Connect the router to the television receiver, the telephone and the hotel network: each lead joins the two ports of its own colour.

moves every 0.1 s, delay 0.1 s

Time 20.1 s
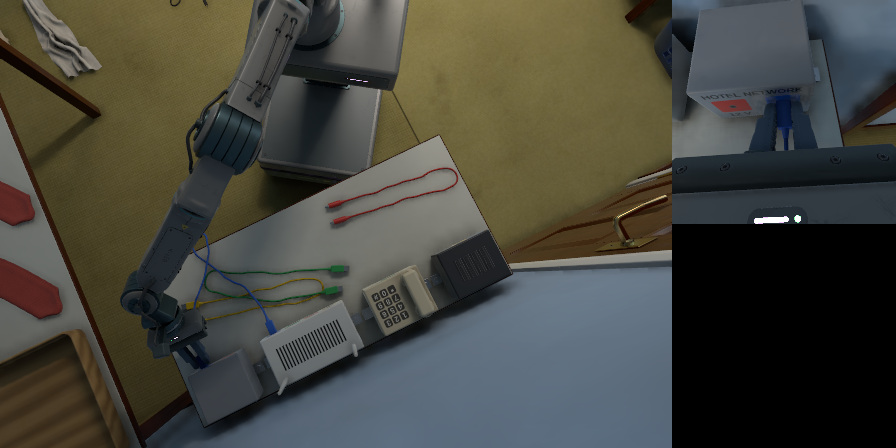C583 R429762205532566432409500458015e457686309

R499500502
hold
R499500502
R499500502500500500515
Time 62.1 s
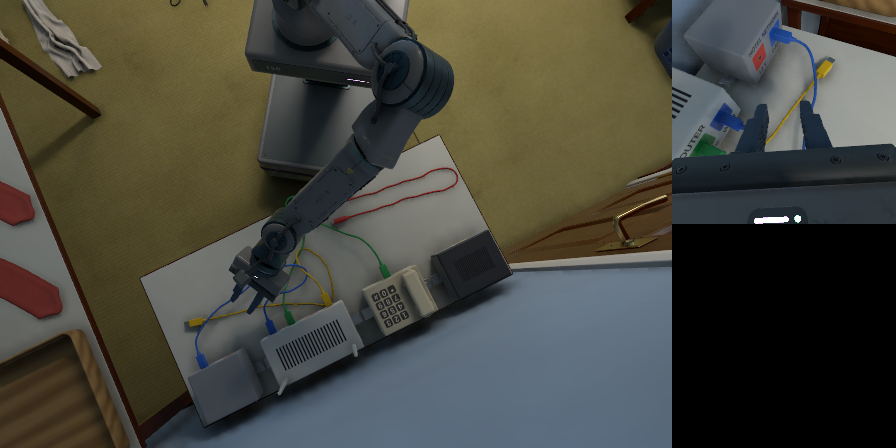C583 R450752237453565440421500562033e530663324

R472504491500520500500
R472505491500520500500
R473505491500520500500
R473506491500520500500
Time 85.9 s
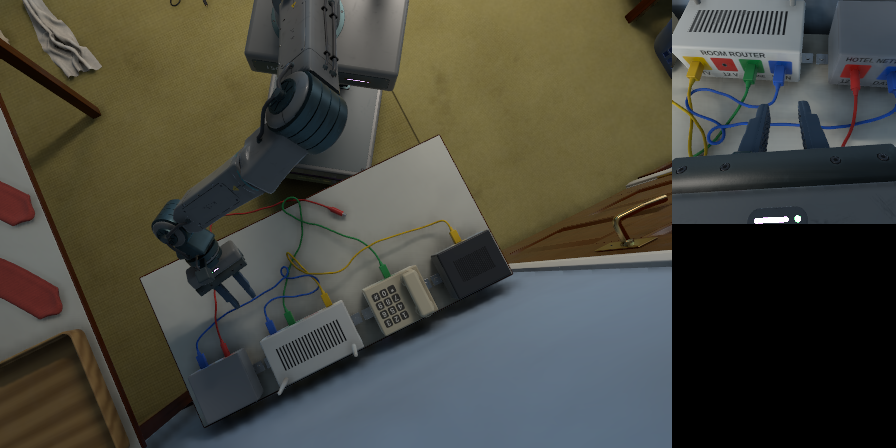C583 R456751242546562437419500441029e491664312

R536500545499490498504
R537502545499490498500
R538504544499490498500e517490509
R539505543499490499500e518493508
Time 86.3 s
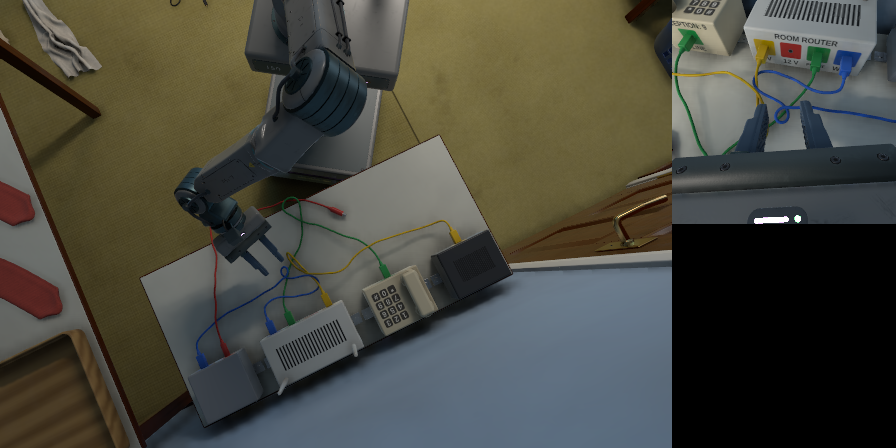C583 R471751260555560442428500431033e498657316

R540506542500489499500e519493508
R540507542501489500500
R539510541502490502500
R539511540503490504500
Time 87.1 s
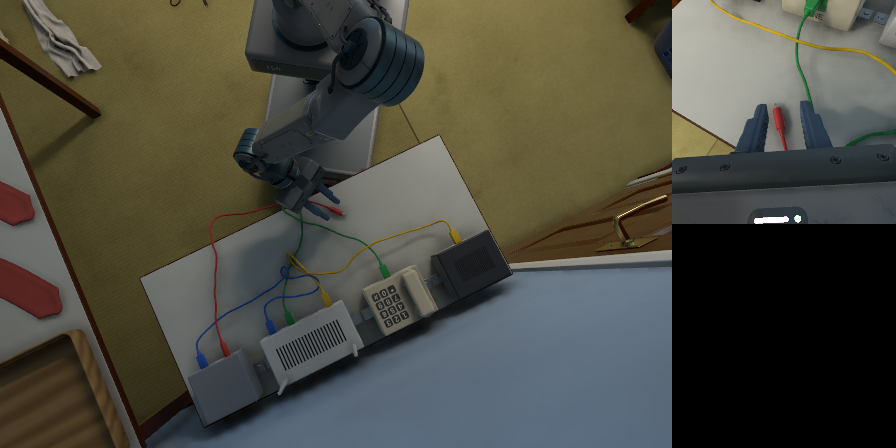C583 R501759291563567461447500415033e517651325

hold
hold
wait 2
R502509498
R504518496500501501500
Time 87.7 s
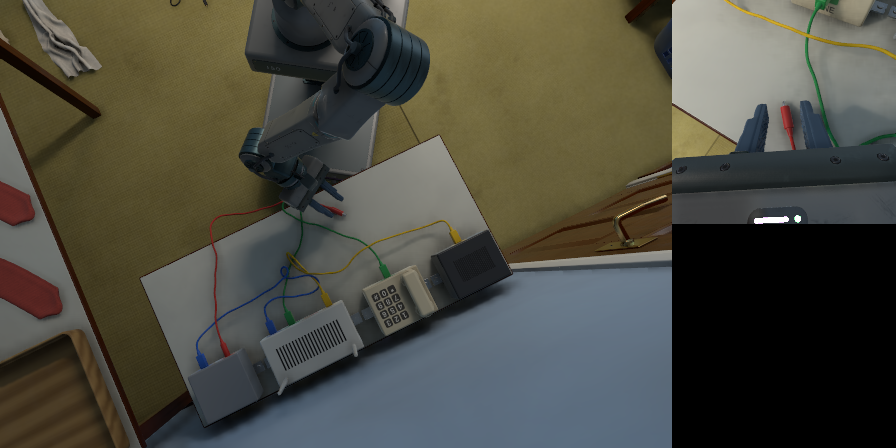C583 R502761292563568463448500414033e519652325

R504520496
R502516498
R500512500
R500510500
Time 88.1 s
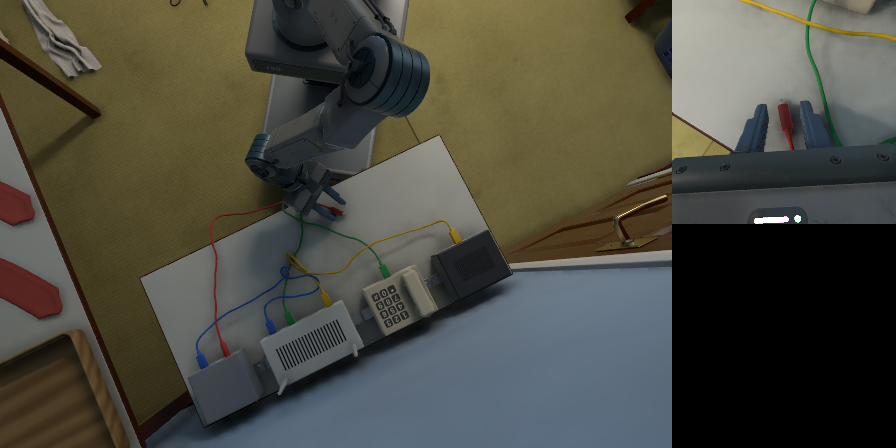C583 R504768291562569462448500415033e520658322

R501506500
hold
hold
R499499500500500500467
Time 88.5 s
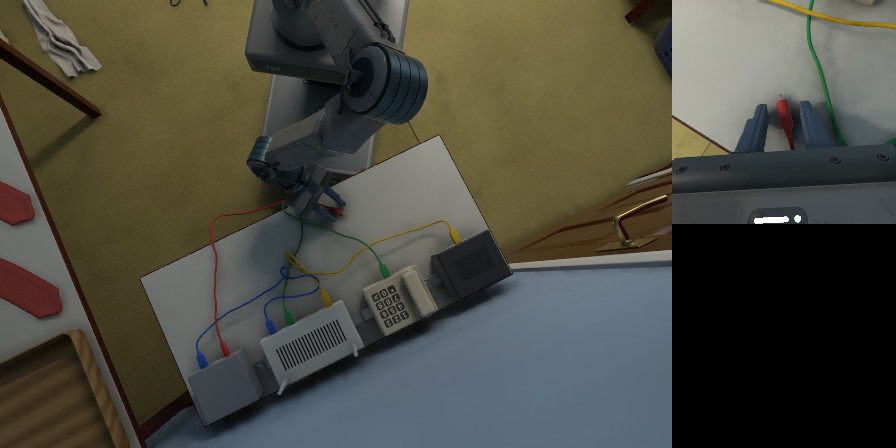C583 R504771291562569462448500415033e520660321

hold
R500500500
hold
hold
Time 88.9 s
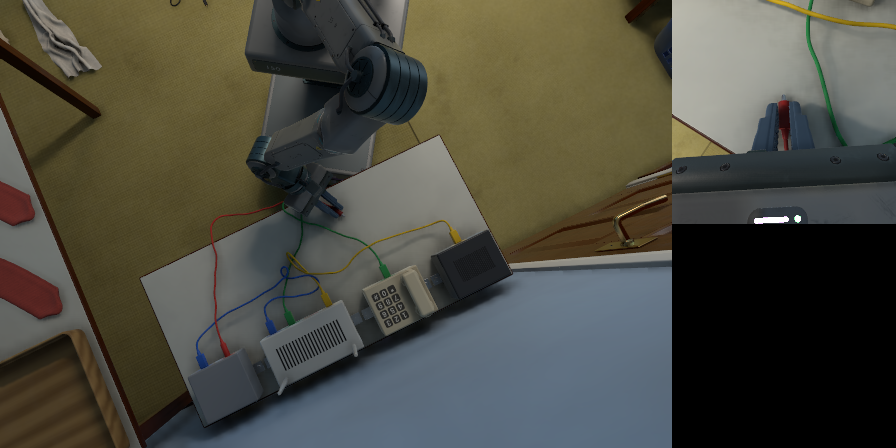C583 R503770291562569462448500415009e520660321

hold
R498489499501501502500
R495478495502503504500e508478518
R491468486504507506500e509470525
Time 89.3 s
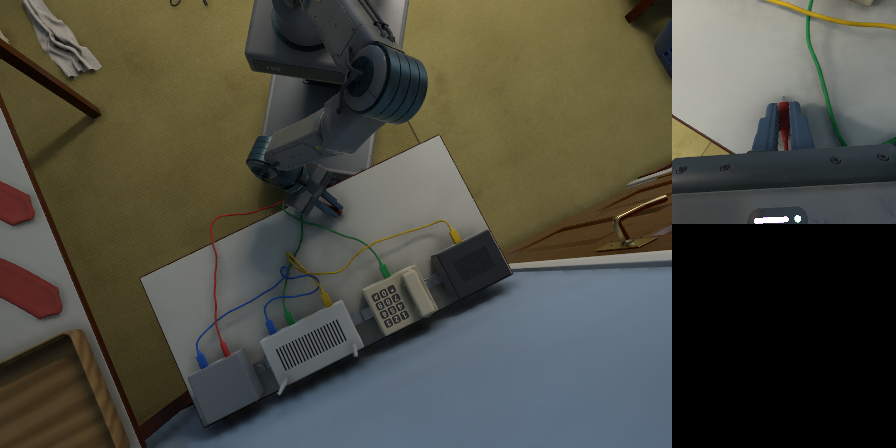C583 R503769291561569462447500415011e520658322

R486467475505511507500e507470526
R482470463504513505500e501478518
R479477456501514502500e496491506
R478485451498514499500e492502494
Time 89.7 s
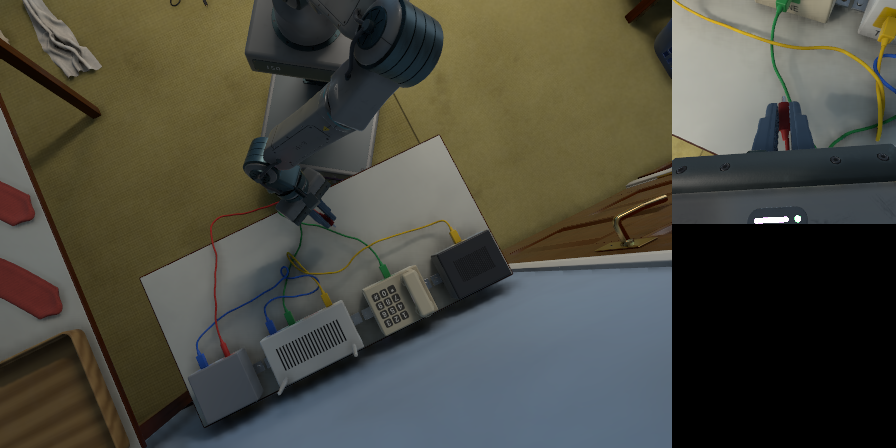C583 R498756281550576459437500423011e522647331

R479492449497514497500e490509487
R481498448496514497500e492515484
R483504448495514497500
R486512450495514497500
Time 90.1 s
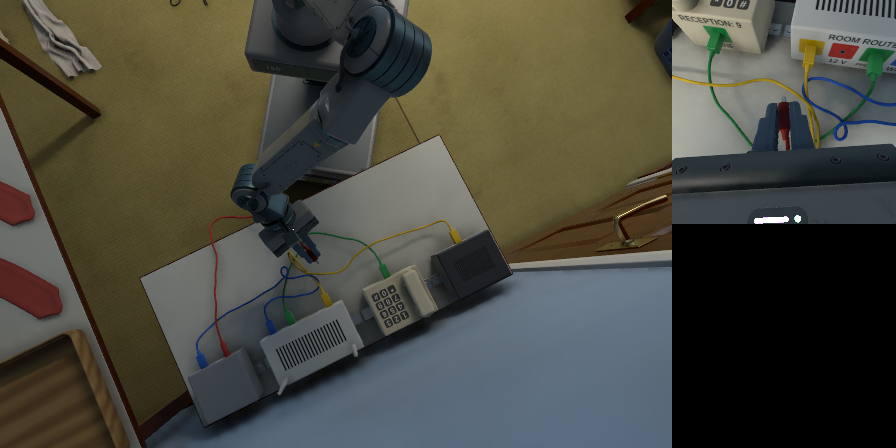C583 R489752260543574448423500437011e519650327

R489518453496514498500
R494521463497511499500
R500520476497507499500
R501513489498504499500
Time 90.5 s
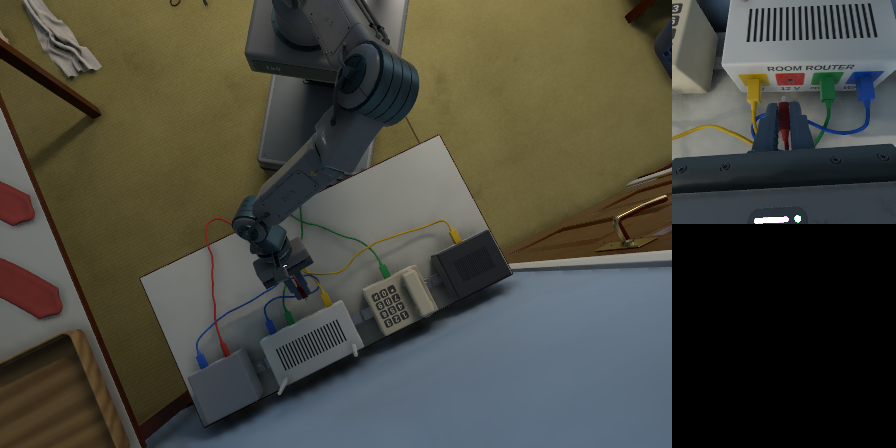C583 R484759242535570437412500452011e516660319

hold
hold
hold
hold
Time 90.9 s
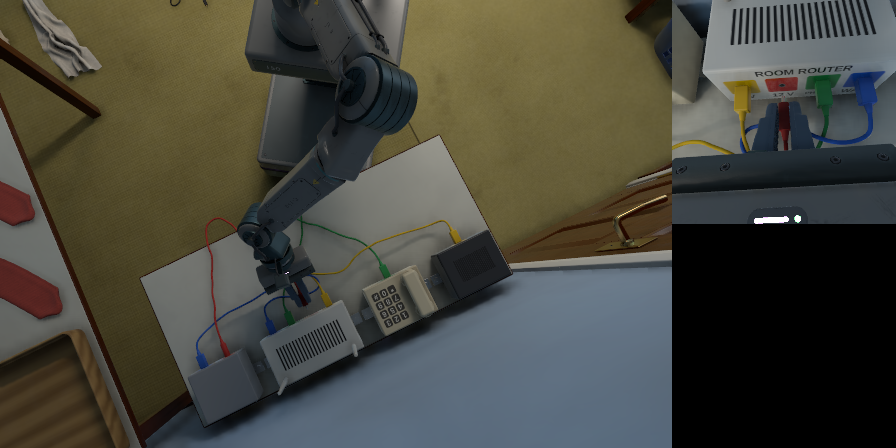C583 R485762239533568435411500455011e516663318

R502501497499500500500
R504502494498500499500
R505502492498500499500
R504501491
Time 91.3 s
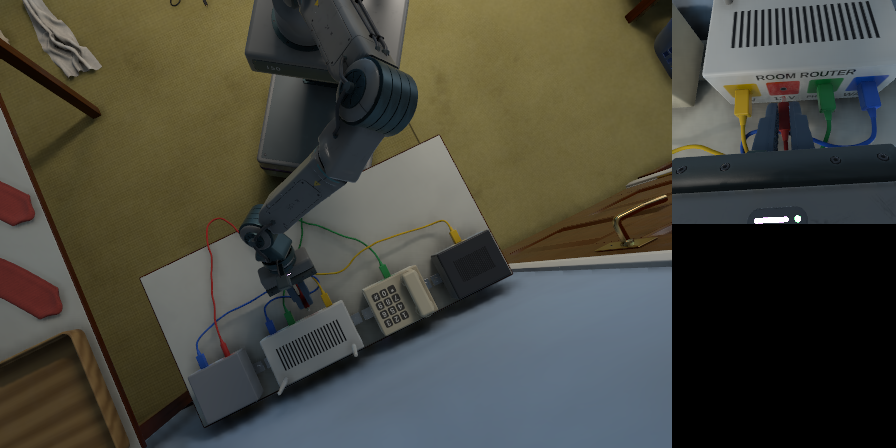C583 R486762237533567434411500455011e517664317

R504500492
R504500493
R504500493
R504501491
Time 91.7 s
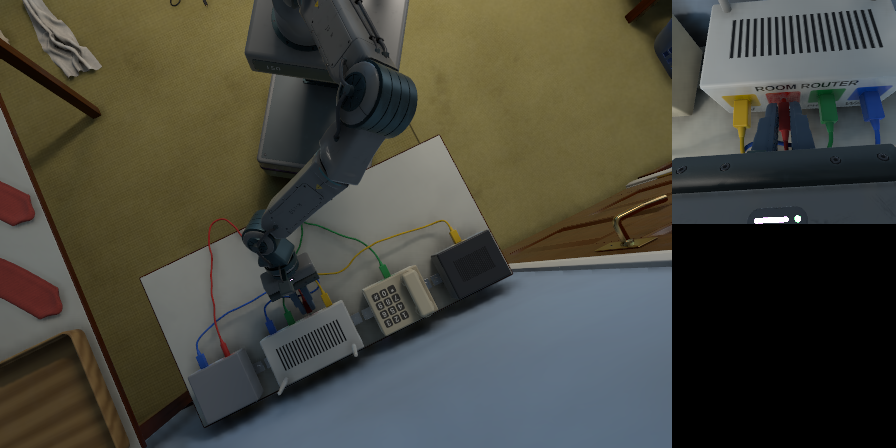C583 R487762234533567433411500455011e517665317

R505501490
R505501489e503506498
R505501491
R504501492
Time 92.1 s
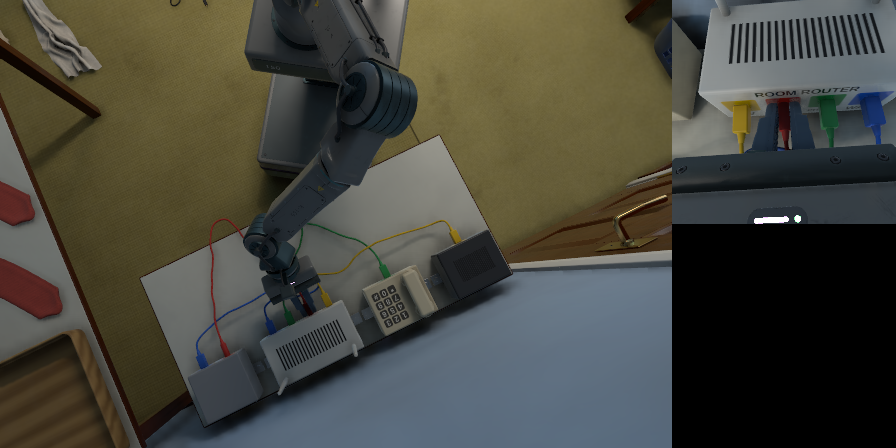C583 R487762233533567434411500455011e517666317

R503501494
R502501497
R501501500
R500500502
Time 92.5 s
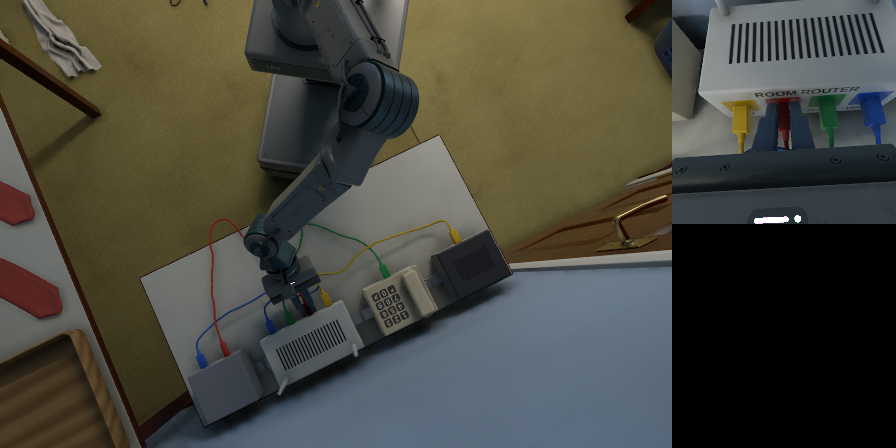C583 R487762233533567434410500456011e517666317

R499500502
hold
R499500502
hold
R499500502500499500515
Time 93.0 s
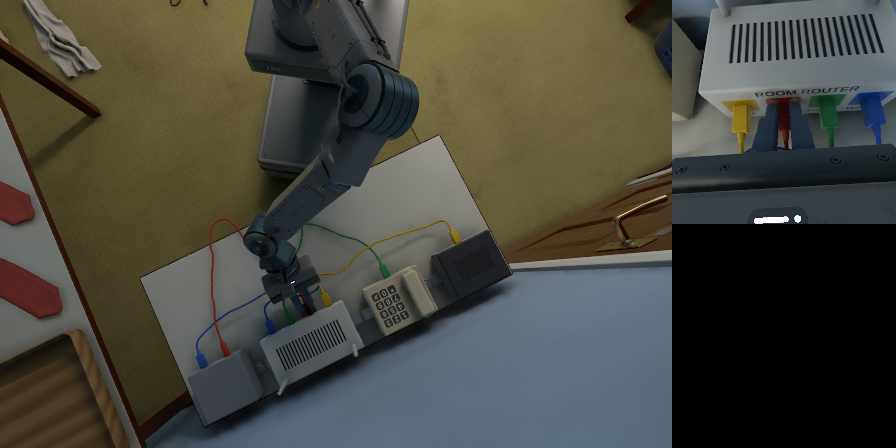C583 R487762233533566433411500455011e517665317

hold
hold
hold
R499499501500500500503
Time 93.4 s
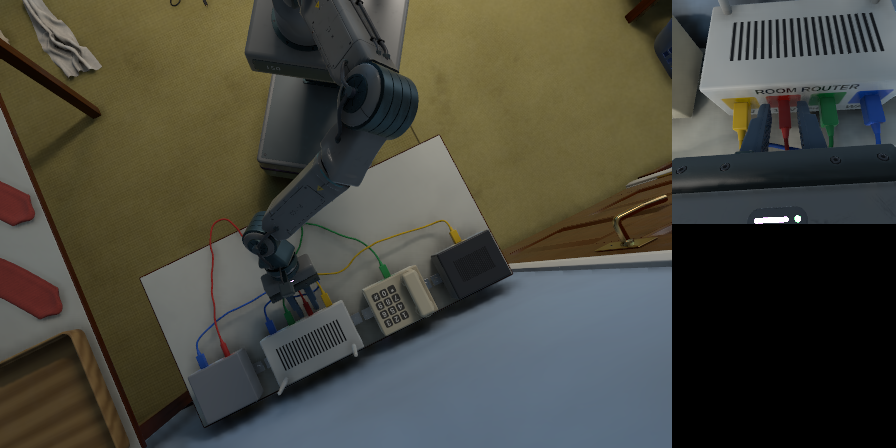C583 R487762234534566433411500455026e517665317

R497492506
R494484512500500500520
R491475519
R488470525500500500521
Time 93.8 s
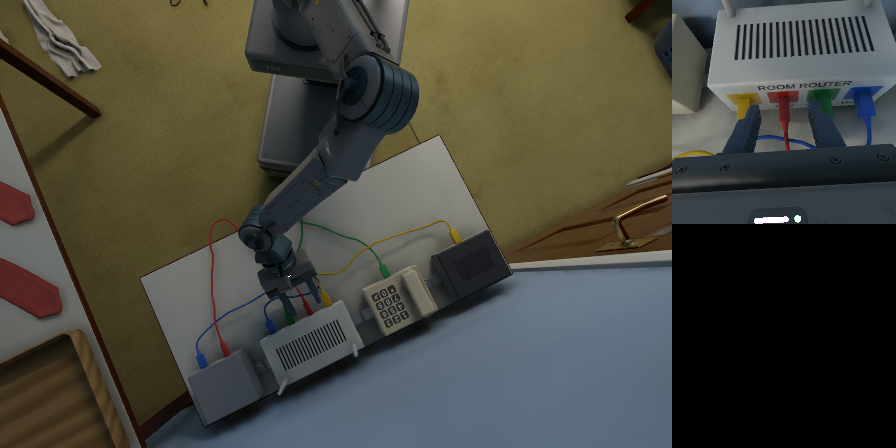C583 R486758237534566433411500455049e517662318

R487467529
R486467531500500500509
R486467531e495471521
R486469530e495473521
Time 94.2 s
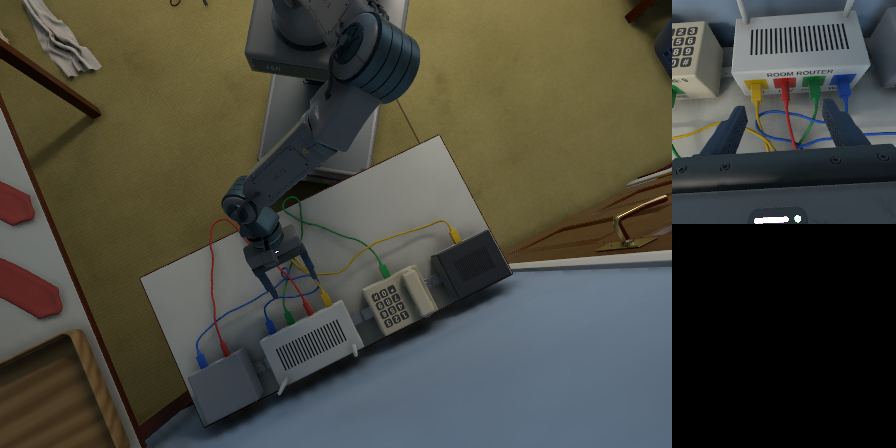C583 R480745249533566433411499455080e515650326

R488475525
R491482518
R495492509501500500500
R498497503
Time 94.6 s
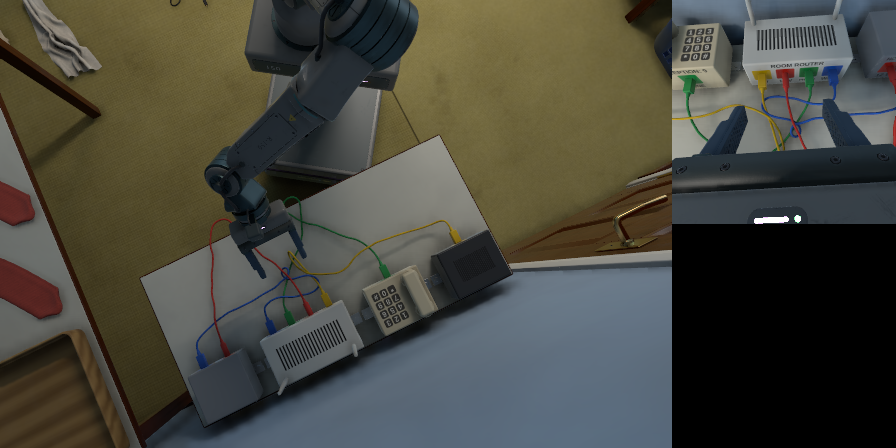C583 R476735259533566433411499455080e513640333

hold
R500500500
hold
hold
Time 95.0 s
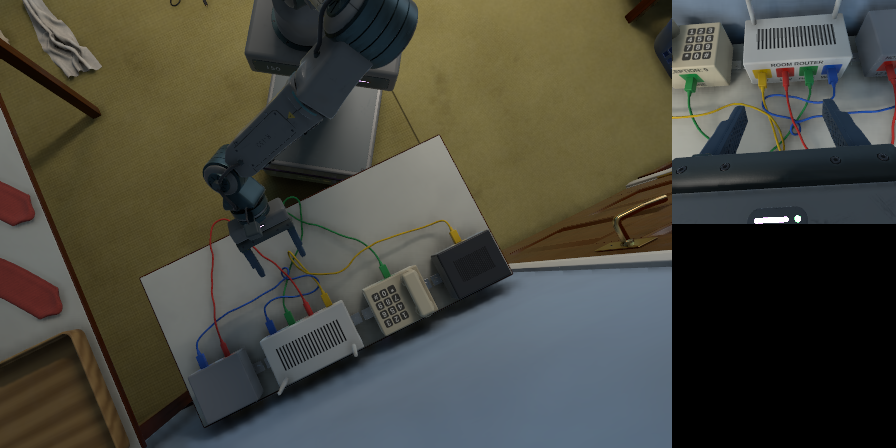C583 R476735259533567433411500455080e513639334

hold
hold
hold
hold
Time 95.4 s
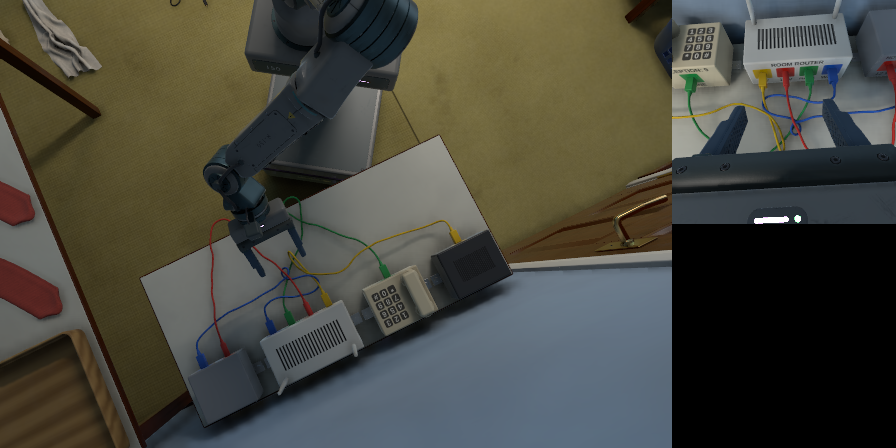C583 R476735259533567433411500455080e513639334

done
